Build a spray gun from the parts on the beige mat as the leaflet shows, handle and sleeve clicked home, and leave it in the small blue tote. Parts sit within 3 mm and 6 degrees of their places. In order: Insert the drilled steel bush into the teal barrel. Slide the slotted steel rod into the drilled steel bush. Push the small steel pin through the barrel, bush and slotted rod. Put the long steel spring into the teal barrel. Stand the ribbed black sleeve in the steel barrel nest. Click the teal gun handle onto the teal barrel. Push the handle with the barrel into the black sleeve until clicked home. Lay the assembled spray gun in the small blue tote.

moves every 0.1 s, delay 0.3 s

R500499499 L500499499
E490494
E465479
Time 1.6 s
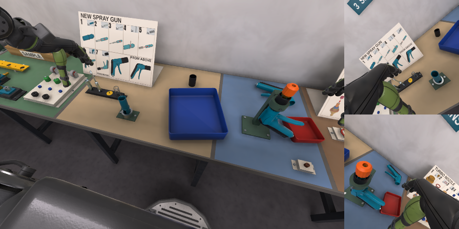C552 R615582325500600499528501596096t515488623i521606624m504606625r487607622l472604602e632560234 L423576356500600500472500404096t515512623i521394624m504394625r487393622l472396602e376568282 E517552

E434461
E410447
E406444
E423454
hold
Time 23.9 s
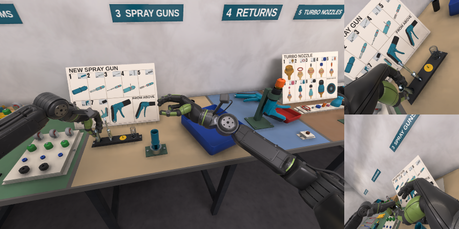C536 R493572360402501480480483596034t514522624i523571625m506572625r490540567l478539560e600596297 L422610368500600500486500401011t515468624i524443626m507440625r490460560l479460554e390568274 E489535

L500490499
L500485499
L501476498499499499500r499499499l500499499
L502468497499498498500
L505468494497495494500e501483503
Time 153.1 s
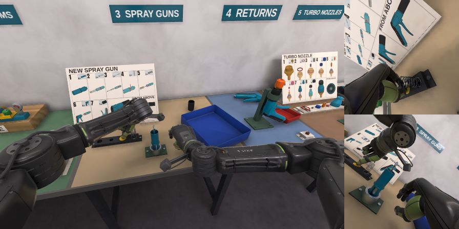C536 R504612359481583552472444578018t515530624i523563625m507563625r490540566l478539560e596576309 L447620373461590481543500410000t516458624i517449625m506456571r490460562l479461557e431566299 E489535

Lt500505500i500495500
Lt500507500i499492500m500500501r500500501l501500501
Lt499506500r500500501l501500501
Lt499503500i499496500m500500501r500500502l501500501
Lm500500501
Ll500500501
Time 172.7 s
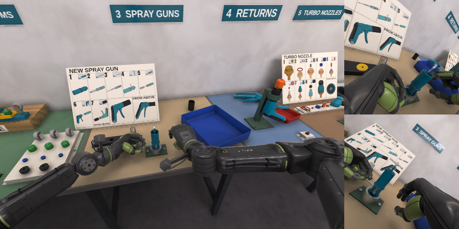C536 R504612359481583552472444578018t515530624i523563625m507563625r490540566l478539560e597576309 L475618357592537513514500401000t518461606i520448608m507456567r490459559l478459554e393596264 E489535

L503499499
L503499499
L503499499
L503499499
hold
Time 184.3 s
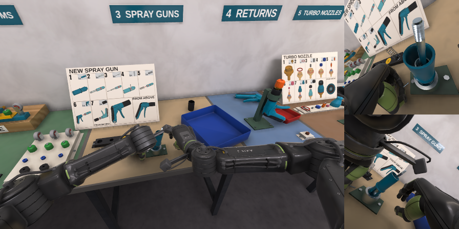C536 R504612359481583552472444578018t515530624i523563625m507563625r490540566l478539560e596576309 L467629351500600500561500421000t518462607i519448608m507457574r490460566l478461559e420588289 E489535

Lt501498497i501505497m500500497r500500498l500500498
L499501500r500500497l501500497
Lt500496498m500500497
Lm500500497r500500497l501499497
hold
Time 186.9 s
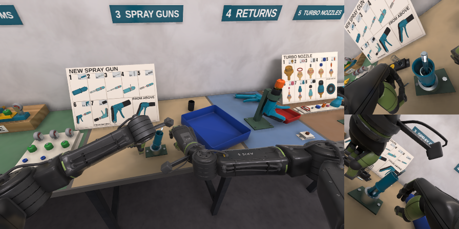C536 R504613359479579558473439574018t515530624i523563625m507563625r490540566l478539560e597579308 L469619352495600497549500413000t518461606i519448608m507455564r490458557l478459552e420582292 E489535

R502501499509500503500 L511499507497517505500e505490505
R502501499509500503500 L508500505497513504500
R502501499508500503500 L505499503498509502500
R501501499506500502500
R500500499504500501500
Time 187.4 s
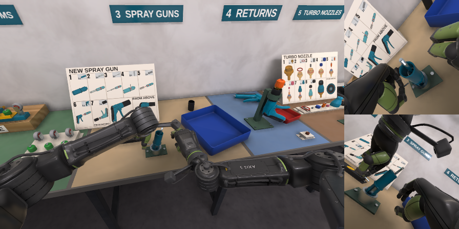C536 R506613360475567570477426563018t515530624i523563625m507563625r490540566l478539560e599584305 L473617356484598492519495402000t518461606i519448608m507455564r490458557l478459552e422577294 E489536

hold
hold
L500499499500500500500
L501500499
L503500499
L503500499
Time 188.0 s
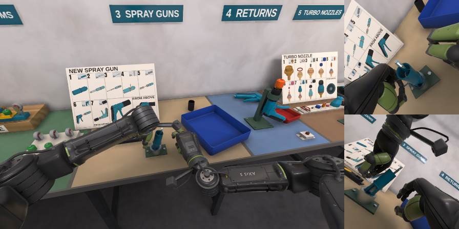C536 R506614360473562574479422558018t515530624i523563625m507563625r490540566l478539560e599586304 L474617356484598492515495401000t518461606i519448608m507455564r490458557l478459552e422576295 E489535

L502499499
L501499499
L500499499
hold
hold
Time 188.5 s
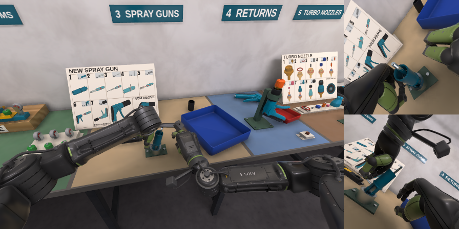C536 R506614360473562574479422558018t515530624i523563625m507563625r490540566l478539560e599586304 L476617356483598492515495401000t518461606i519448608m507455564r490458557l478459552e424577295 E489535

hold
hold
L499499499
hold
hold
hold
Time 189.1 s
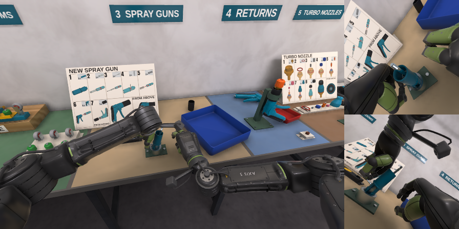C536 R506614360473562574479422558018t515530624i523563625m507563625r490540566l478539560e599586304 L476617357483598492515495401000t518461606i519448608m507455564r490458557l478459552e424577295 E489535

L500499499
L501499499
L502499499
hold
L501499499
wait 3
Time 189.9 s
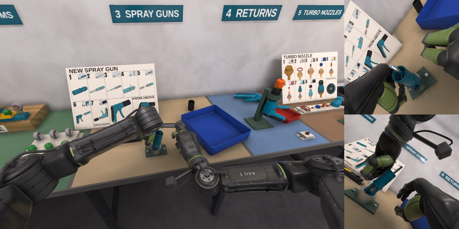C536 R506614360473562574479422558018t515530624i523563625m507563625r490540566l478539560e599586304 L476617357483598492515495401000t518461606i519448608m507455564r490458557l478459552e424577295 E489535

hold
L500499499
L501500500
L501500500
L501500499
hold
L500499499
hold
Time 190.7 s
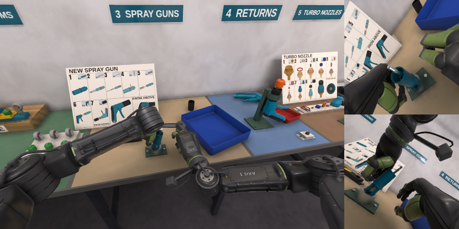C536 R506614360473562574479422558018t515530624i523563625m507563625r490540566l478539560e599586304 L477618357483598492515495401000t518461606i519448608m507455564r490458557l478459552e425577295 E489535

hold
L500499499
L501499499
hold
L502499499
R500499499
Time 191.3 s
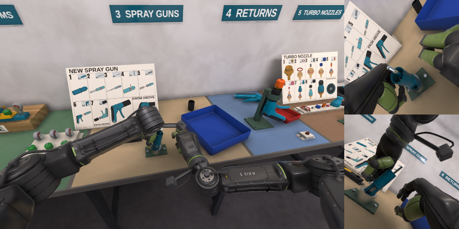C536 R506614360473562574479422558018t515530624i523563625m507563625r490540566l478539560e599586304 L478618357483598492515495401000t517461606i519448608m507455564r490458557l478459552e426577295 E489535

L502500499
hold
hold
hold
L500499499
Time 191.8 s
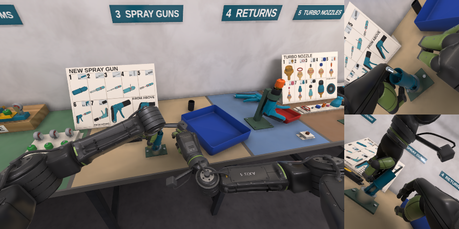C536 R506614360473562574479422558018t515530624i523563625m507563625r490540566l478539560e599586304 L478618357483598492515495401000t517461606i519448608m507455564r490458557l478459552e426577296 E489535

L499499499
hold
L498498499500501500500
L497498499499503500500
L497498500498507500500
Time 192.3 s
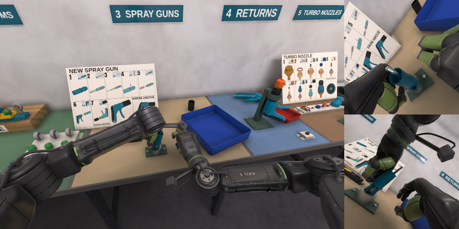C536 R506614360473562574479422558018t515530624i523563625m507563625r490540566l478539560e599586304 L478618357484598492515495401000t517461606i519448608m507455564r490458557l478459552e426577296 E489535

L498498501498511501500
L499499501498512501500
L500499501497512500500
L500499501498509500500
L499499500499505500500
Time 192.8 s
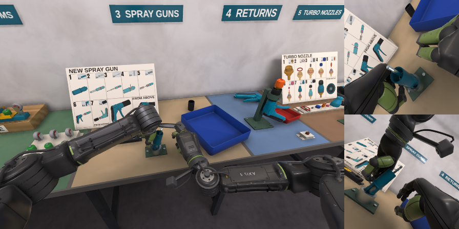C536 R506614360473562574479422558018t515530624i523563625m507563625r490540566l478539560e599586304 L478617357481598491501492400000t517461606i519448608m507455564r490458557l478459552e424576295 E489535

L499499499
hold
hold
Lt502496498
L500499499
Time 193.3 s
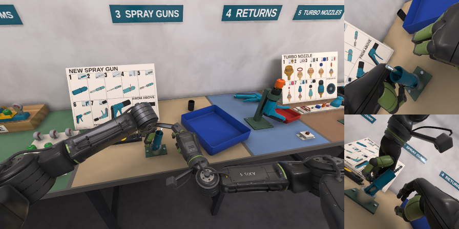C536 R506614360473562574479422558018t515530624i523563625m507563625r490540566l478539560e599586304 L478617358481598491492489401000t517461606i519448608m507455564r490458557l478459552e423576295 E489535

L501499499
L501500499500501500500
L502500499
hold
L502499498
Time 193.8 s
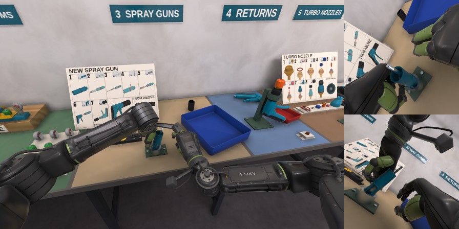C536 R506614360473562574479422558018t515530624i523563625m507563625r490540566l478539560e599586304 L478617358481598491492489401000t517461606i519448608m507455564r490458557l478459552e423576295 E489535

hold
hold
hold
L500499499
L499499499
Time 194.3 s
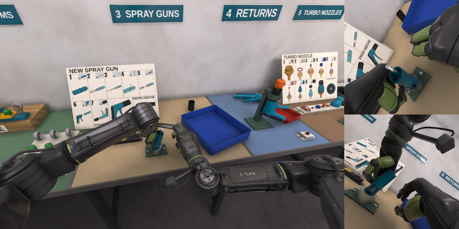C536 R506614360473562574479422558018t515530624i523563625m507563625r490540566l478539560e599586304 L479618358481598491491489401000t518461606i519448608m507455564r490458557l478459552e424576295 E489535

L498499499
L497498499500499500500
L497498499501495499500
L498498498503490499500
L499499497503488500500
L500499496503488500500
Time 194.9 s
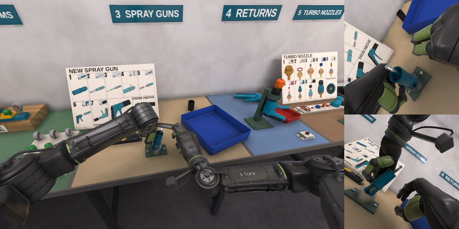C536 R506614360473562574479422558018t515530624i523563625m507563625r490540566l478539560e599586304 L478617358482598491494490401000t518461606i519448608m507455564r490458557l478459552e423576295 E489535

L499499496503487500500
L499499496503488500500e506499502
L500499497503488500500e506498502
L500499497503488500500
L499499497503488500500
